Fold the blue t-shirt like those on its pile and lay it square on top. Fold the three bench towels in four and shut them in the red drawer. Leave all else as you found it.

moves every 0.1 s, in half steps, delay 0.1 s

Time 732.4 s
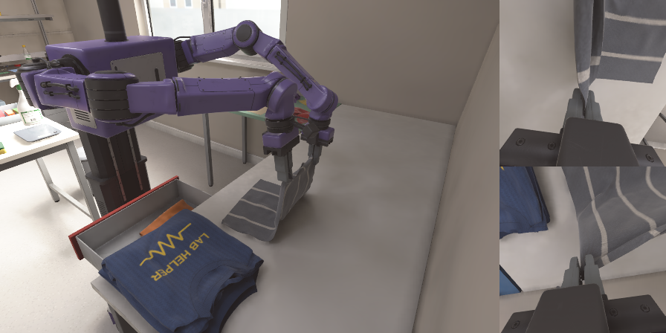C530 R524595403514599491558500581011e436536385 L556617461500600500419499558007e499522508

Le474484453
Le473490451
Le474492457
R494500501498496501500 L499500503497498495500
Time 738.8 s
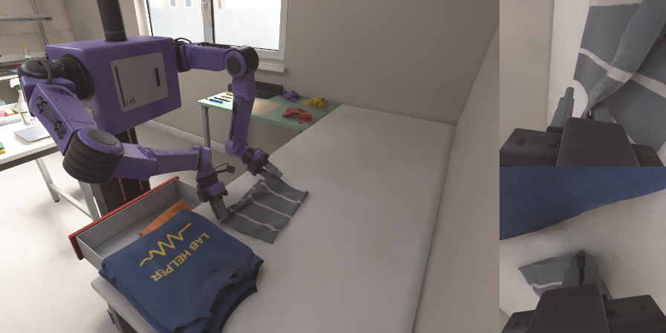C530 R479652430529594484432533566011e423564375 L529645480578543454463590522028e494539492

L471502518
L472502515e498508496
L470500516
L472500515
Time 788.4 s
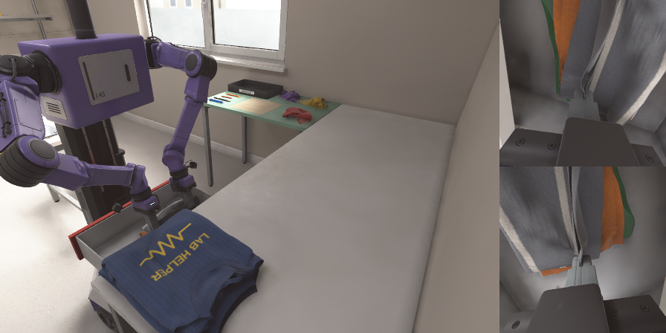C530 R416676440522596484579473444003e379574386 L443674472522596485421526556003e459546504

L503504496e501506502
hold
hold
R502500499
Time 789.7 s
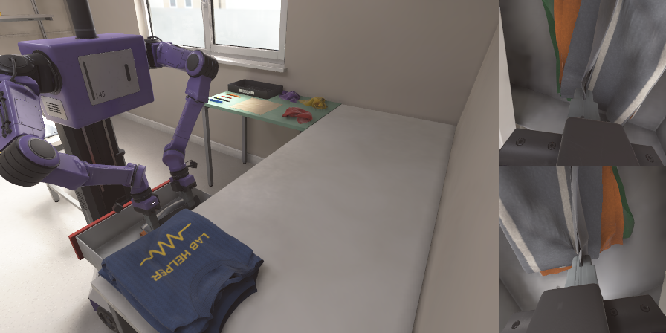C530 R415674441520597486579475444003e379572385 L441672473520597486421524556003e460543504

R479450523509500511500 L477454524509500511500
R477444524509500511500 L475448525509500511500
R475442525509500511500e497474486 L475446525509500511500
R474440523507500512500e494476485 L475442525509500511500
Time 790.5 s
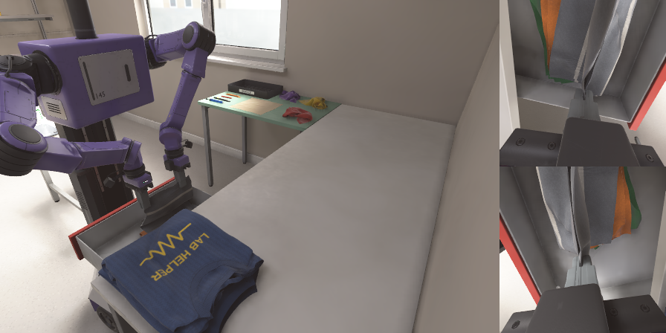C530 R407653450506600495581492442003e379561380 L433651482506600495419508558003e457520506

R493432508507500508500e495462487 L493430508507500508500
R506434499504500507500e493462488 L506432499506500506500e485434527
R519434489e491460487 L518434490506500506500e497444540
R529436482503500505500e491458487 L527436483e513458552
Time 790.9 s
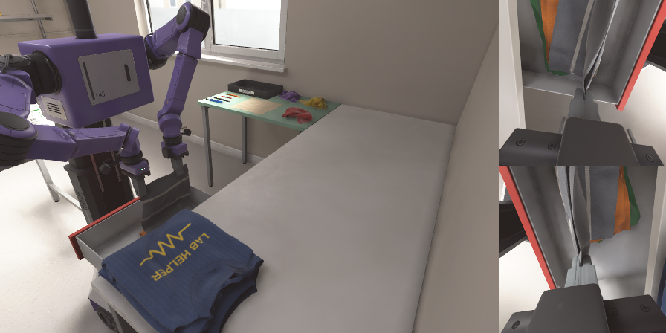C530 R407641450502600499581497442003e378554378 L433639482502600498419503558003e454508510

R533438477e490458490 L534436479503500505500
R533440477502500504500e490458490 L533438477
R531444478e491464491 L533442477
R533446477 L533444477
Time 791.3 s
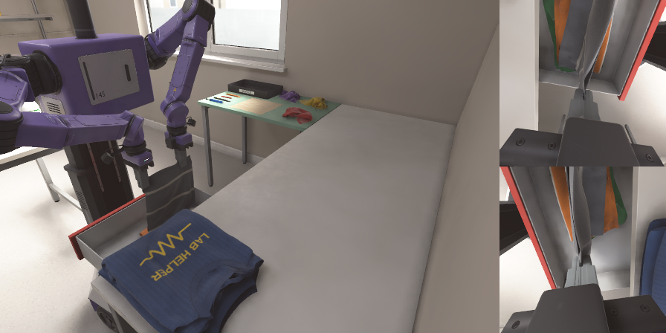C530 R413630446500600500581500442003e375547376 L439628478500600499419500558003e458503521

R533446477 L533446477
R535448476 L535448476
R535450476 L535450476
R533454477 L535452476
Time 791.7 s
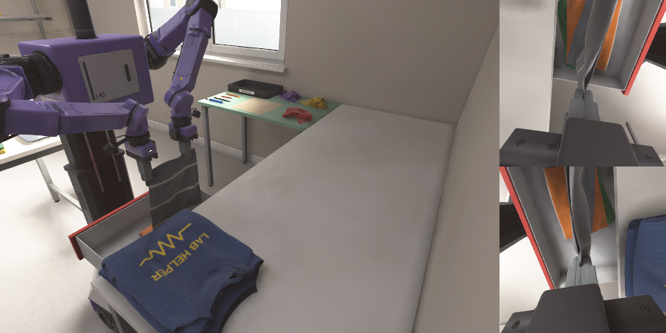C530 R420619441500600500582500442003e374541375 L446617474500600500419500558003e460501528

R531458478 L533454477
R528462480500502500500e495484498 L531460478502502499500
R526466481500504500500e495490498 L530464479
R523468483500506500500 L526468481500506500500
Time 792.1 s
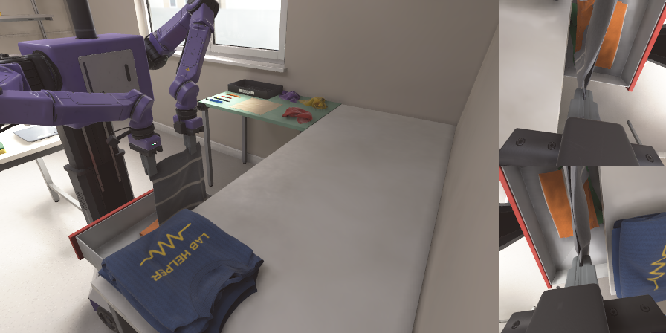C530 R424613438500600500581500441003e373537375 L451610470500600500419500559003e460499532

R523472483500508500500 L524472482500508500500
R521474484500510500500 L523474483500510500500
R520476487500510500500 L521476484500510500500
R517480489500508500500 L519478485500508500500
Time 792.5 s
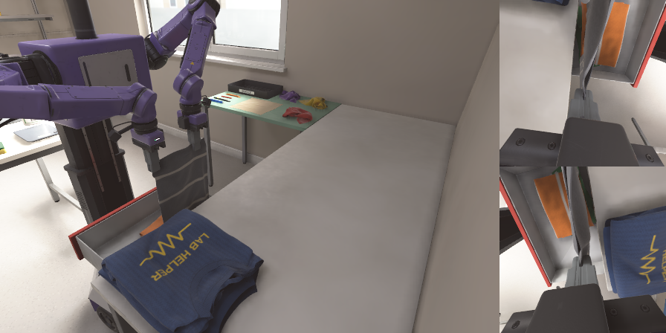C530 R428608435500600500578500437003e373535375 L455606467500600500422500563003e461500534

R513484491500508500500 L517482489500508500500
R510490492 L513488491
R509494495500504500500 L508494493500504500500
L504496495
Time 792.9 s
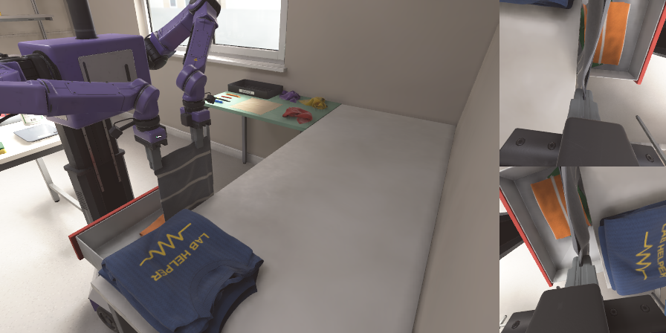C530 R430606434500600500575500434003e373533375 L457603465500600500425500566003e461500534

hold
hold
hold
hold
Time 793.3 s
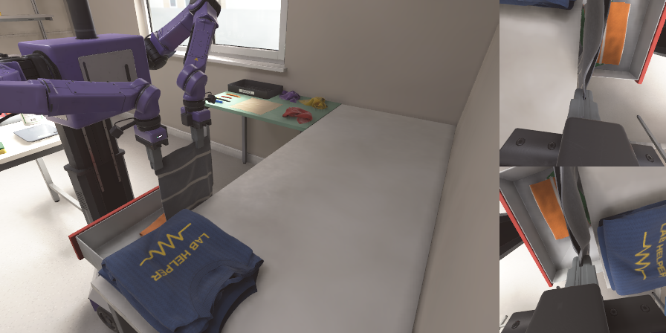C530 R430606434500600500575500434003e373533375 L458603465500600500425500566003e461500534

hold
hold
hold
hold
hold
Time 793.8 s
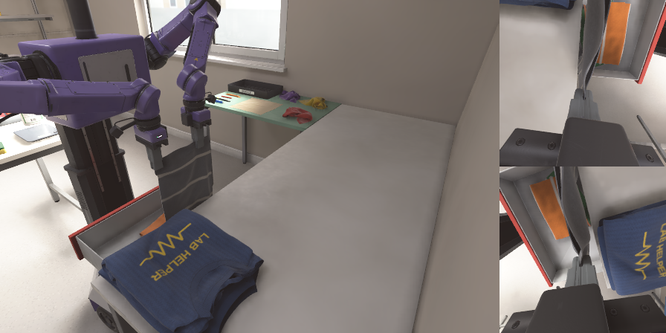C530 R430606434500600500575500434003e373533375 L458603465500600500425500566003e461500534

hold
hold
hold
hold
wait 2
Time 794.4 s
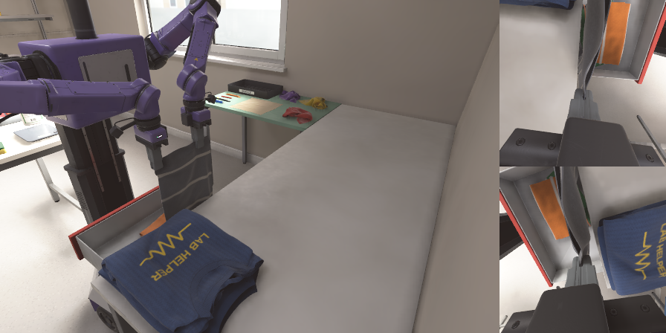C530 R430606434500600500575500434003e373533375 L458603465500600500425500566003e461500534

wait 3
R500502500 L501504502
R500504500 L501508502
R500508500 L500514500
R502512499 L500518500
R501516497 L498520501
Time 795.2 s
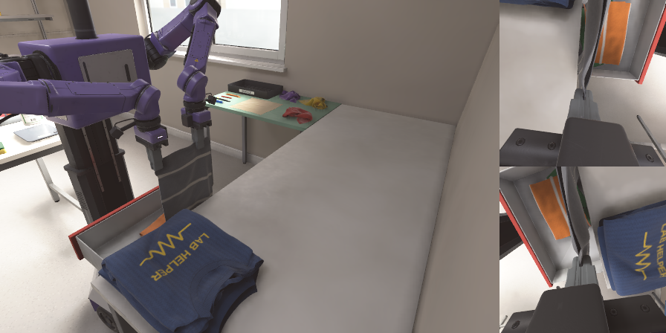C530 R430607434500600500575500434003e373534375 L458604465500600500425500566003e461501533

R501518497 L498522501500498500500e508514493
R500518500500498500500 L498524501
R500518500 L498524501
R498518501 L496522502500498500500
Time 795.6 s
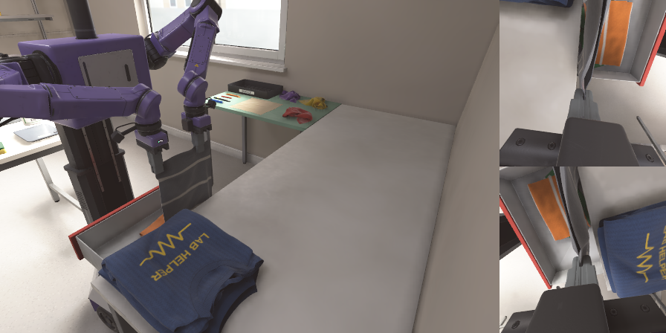C530 R431610434500600500576500434003e374535375 L458609465500600500424500565003e463504532

R496518502500498500500e503514501 L496520505
R492516507e503514501 L490518508500498500500
R487516509500496500500e499512498 L485516510500498500500
R483516511e500510500 L481516515500498500500
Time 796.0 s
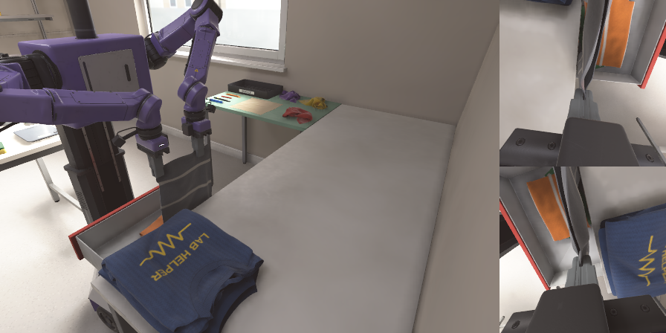C530 R430613434500600500576500435003e374537375 L456612466500600500423500564003e463504530

R480516513e501512502 L477516517500498500500
R477518517500498500500 L472518520500496500500
R474518519500496500500 L470520521
R470520521 L468520525
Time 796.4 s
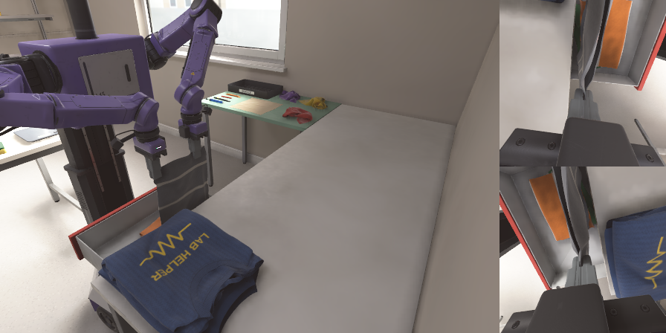C530 R426616437500600500577500437003e374539375 L452615469500600500422500563003e462503530

R469520522500496500500 L466520526501498502500
R467522523 L464522526501496502500
R468524525500496500500 L463524527
R466526526 L463526527500496500500
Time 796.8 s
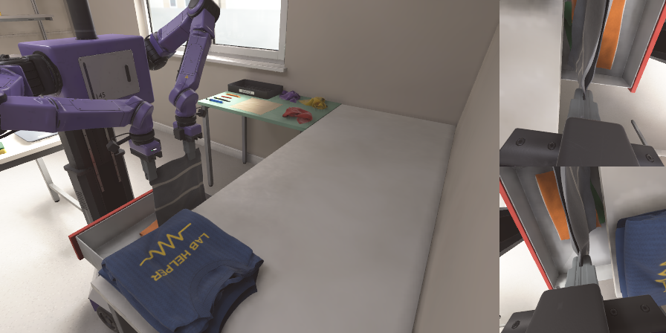C530 R421620441500600500579500438003e374541375 L446619473500600500421500561003e460502528

R465530524e505522502 L463528527e489496476
R465532524500498500500e504526503 L463532527500496500500e489500472
R465536524500496500500 L461536528e488502466
R466538526 L459538529e483504461
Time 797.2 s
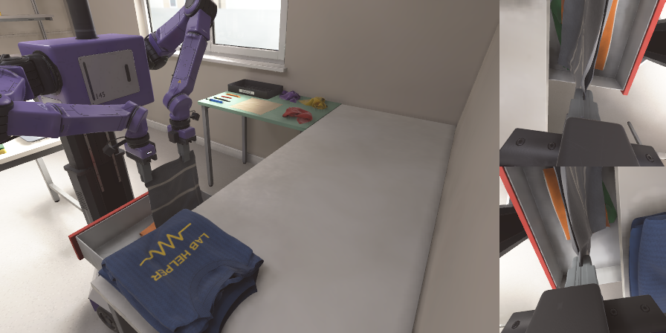C530 R415626445500600500580500440003e375545376 L439625478500600500420500560003e458502523

R464540526 L461540528500498500500e480506456
R464540526500498500500 L461540528e477508453
R463540525501498502500 L463540527500496500500e476512452
R463542525 L463542527501498502500
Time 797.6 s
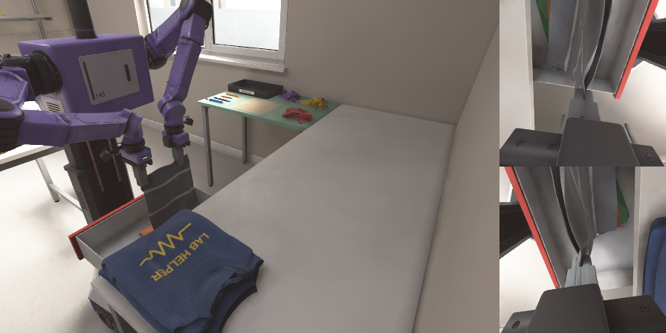C530 R408633450500600500581500441003e377550377 L432632483500600500419500559003e454503515

R464544526502498504500 L463544527502498504500
R463546527 L461548528505500504500
R463548527505500504500 L463548527
R464546526e502542512 L464546526502500504500
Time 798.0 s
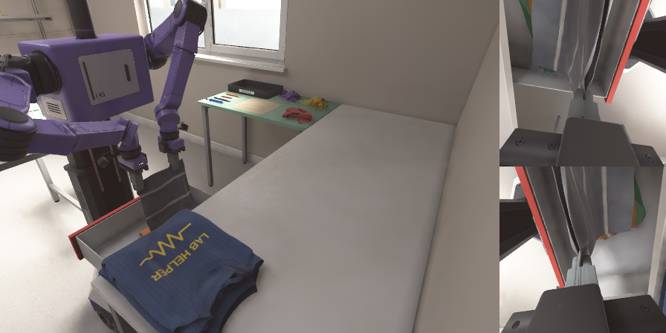C530 R402641454498600501581502442003e380556379 L426640488498600501419498558003e452509507

R465544524505500504500e500540512 L466542526502500504500
R469538522e501538513 L469538522503500505500
R472534520503500505500 L472534520503500505500
R477526517503500505500 L477528517503500505500
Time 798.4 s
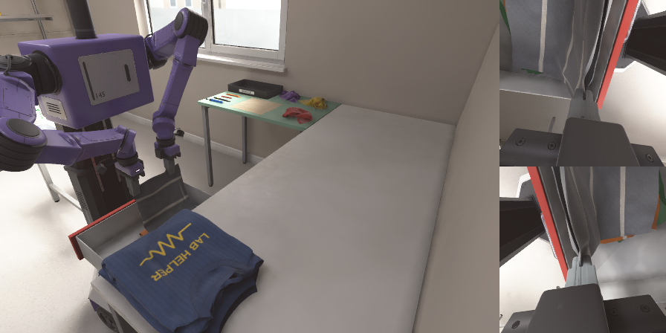C530 R396649458496600503581505442003e380562381 L420648492496600503419495558003e454517504

R483520514503500505500 L483520514505500504500
R487514509 L489514509
R491510505502500504500 L491508505
L495504503501500502500
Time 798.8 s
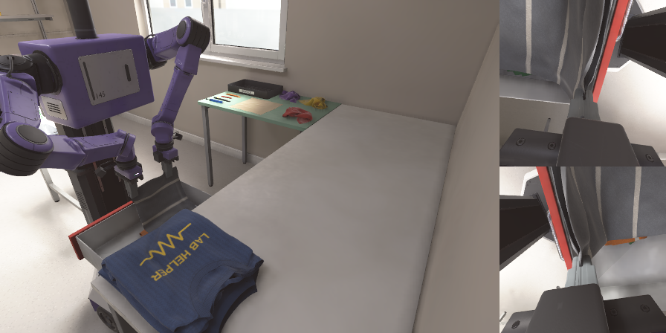C530 R393652461493600504581508442003e380565383 L417651494493600505419492558003e454521502

R498502501
hold
hold
R504496498499500498500 L504498498499500498500
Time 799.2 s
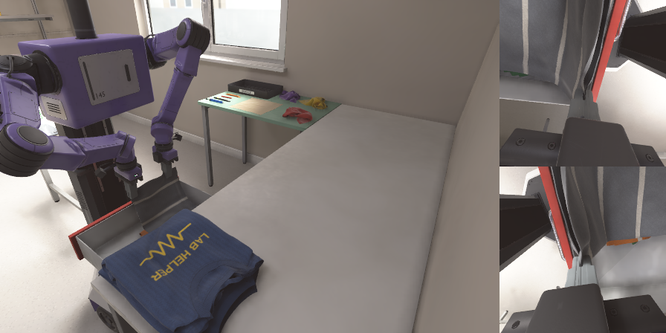C530 R392653461493600505581509442003e380565383 L416652494493600505419491558003e454521502

R510494492497500495500 L510496492497500495500
R517492486495500491500 L518494488494500494500
R524492482492500490500 L524492482492500490500
R530494476491500489500e498492496 L530494476491500489500
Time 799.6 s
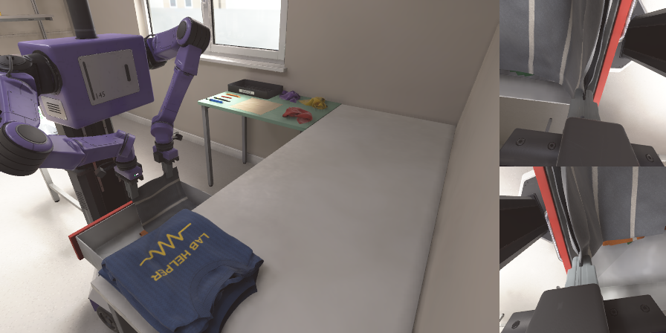C530 R395652459497600502581504442003e380563382 L419651492496600502419496558003e455520503

R536496474491500487500e497492495 L535496472490500485500
R538504470491500487500e495496496 L538502470491500487500
R540508469491500489500e496498497 L540508469491500489500
R540516469492500490500 L542516468492500490500
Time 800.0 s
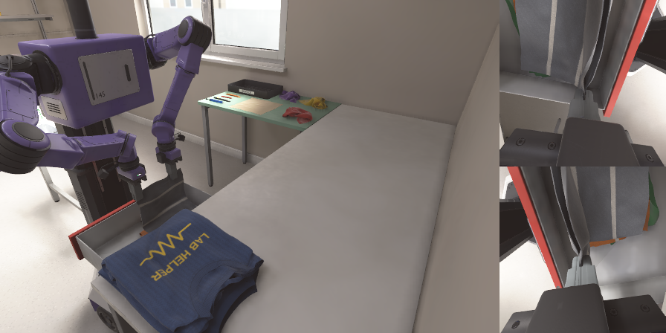C530 R401652454504600497581495442003e380562382 L425651487504600497419505558003e456520504

R542522468492500490500 L542524468492500490500
R540528469494500489500 L540528469492500490500
R540530469494500489500 L538530470494500489500
R535532469492500490500 L536532471494500489500
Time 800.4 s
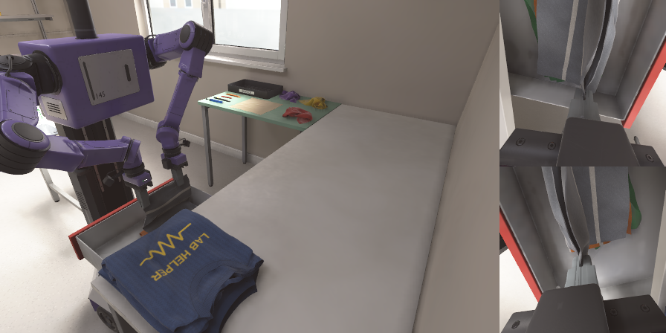C530 R409656448510599493581488442003e380563382 L433656482510599493419512558003e457524503

R534534470493500492500 L535534472492500490500
R533536473493500492500 L533536473493500492500
R531536474495500491500e496518505 L531536474493500492500
R528536476495500491500e496518505 L529536475493500492500
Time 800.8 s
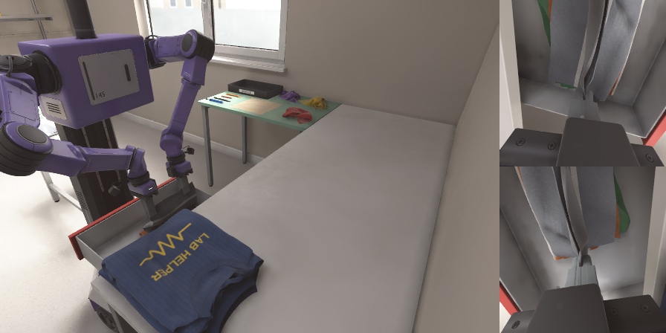C530 R415663443515598489580481443003e380565383 L439662477515598489420518557003e457531502

R526534477495500491500e497520506 L526534477493500492500
R525534479493500492500 L522534479493500492500
R522532481493500492500 L522532481495500491500
R521532484494500494500 L523532483495500491500
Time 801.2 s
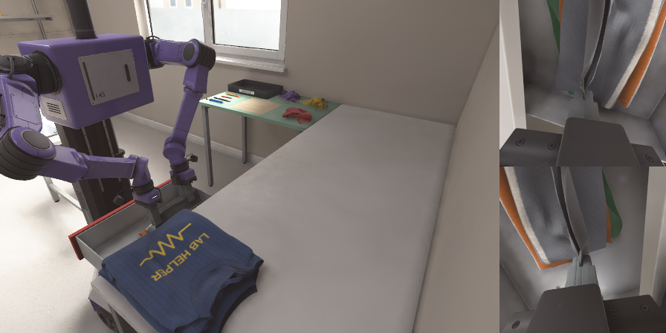C530 R419669439520597486579476444003e380568384 L443668473520597486421524557003e458538502

R521528484496500493500 L521530484496500493500
R519526485496500493500 L519528485494500494500
R517522486496500493500 L517524486494500494500
R515520490496500493500 L517520489494500494500
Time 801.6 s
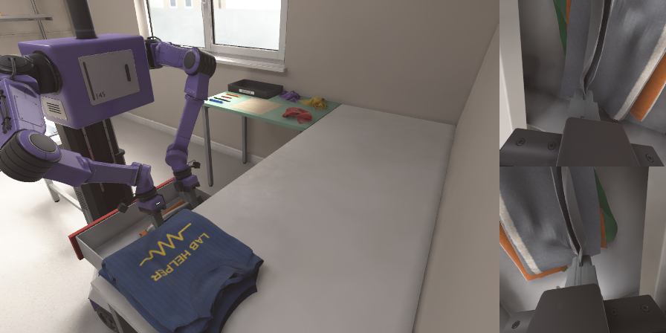C530 R423674437523596483578471444003e381570386 L447673470524596483422529556003e458544502

R515516490496500493500 L513516491
R510512492 L511512494498500496500
R508508493496500497500 L507508496498500496500
L504504498
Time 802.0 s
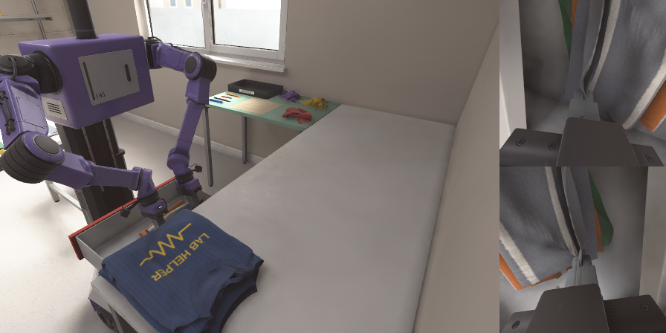C530 R425677435526595481577467445003e382572387 L449676469526595481423532555003e458547502

hold
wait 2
R498500501 L498500501
R495500503 L496500502
R491500505 L493500504
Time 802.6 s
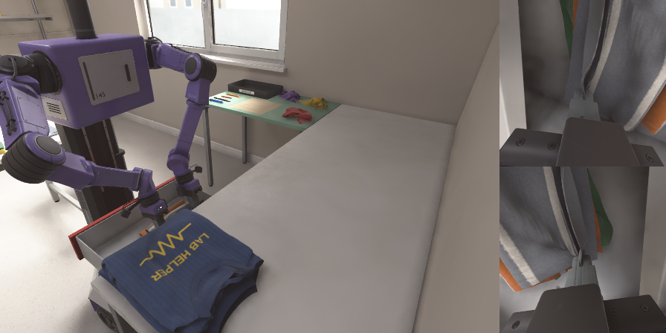C530 R425677435526594481577467445003e382572387 L449676469527595481423533555003e458547502

R490498508500500500504 L490500508500500500510
R492500507499500498500 L492500507499500498505
R496500505498500496509 L496500505498500496500
R500502500497500495500e491510500 L500502500495500496507
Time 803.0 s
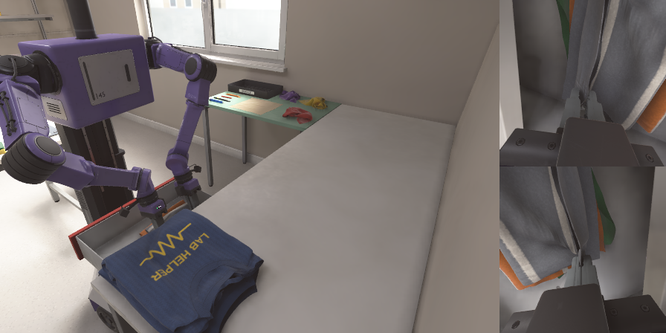C530 R424677436527594480577467445014e382573387 L448676470527594481423533555005e458547502

R505500497497500495508 L503502496495500496516
R508502493497500495500 L506502494494500494500
R508502493494500494500 L508500493496500493500
R510502492493500492500 L513500491495500491500
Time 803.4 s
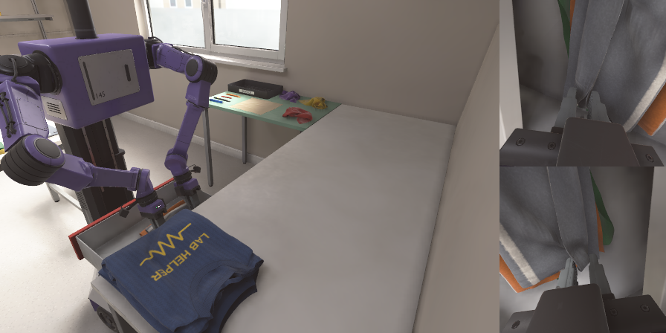C530 R425677435530593479576463446022e381574387 L448677469530593478424537554021e459549503

R515500490492500490500 L518500488492500490500
R520500487491500489500 L523500483491500489500
R524498485491500487503 L526500481491500489503
R524498485491500487500 L528500480491500487500
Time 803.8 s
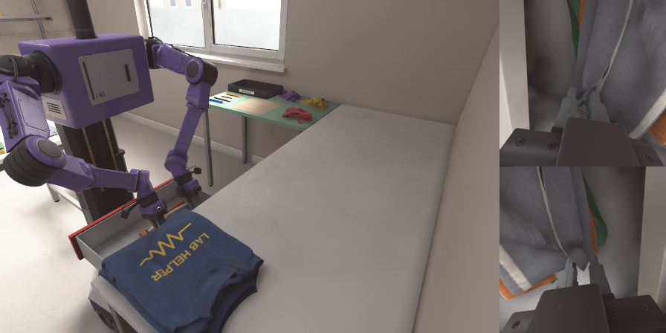C530 R427677434535590474573456448022e381575388 L452677467536590474427544552021e459551503

R523498483491500487500 L528498480491500487500
R521498484491500489500 L526496481491500487500
R516494487491500489500 L521492484491500489500
R506482494495500491497 L509484495
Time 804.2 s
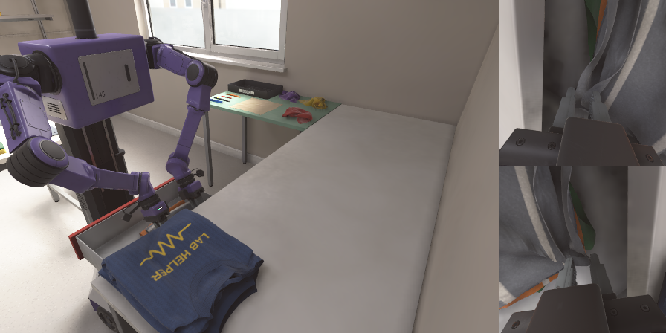C530 R431677431542585469569448450025e382576389 L456676463542585470431552550024e458553504

R493472504498500496509 L496476505
R489468509e489492488 L487470509
R488470511 L483472511
R490476508 L489478509
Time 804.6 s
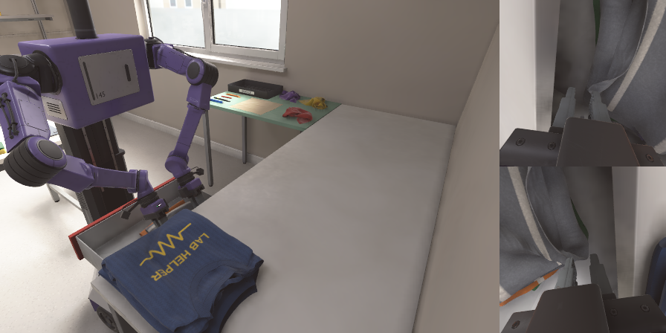C530 R431672431544584468568445451024e380574387 L456672464544584468432554549024e459549504

R491484505 L492486507
L497492504
L498496501
R500498500
